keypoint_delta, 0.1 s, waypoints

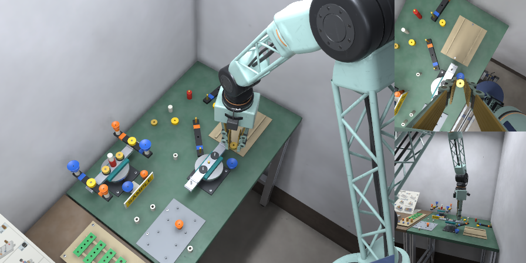R 106 1152 708, 2 100 0, 96 -2 -28, 24. Base. Camera 1312, -1 84 55, 100 1 0

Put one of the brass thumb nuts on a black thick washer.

R455510492506500485488501516 B500500501
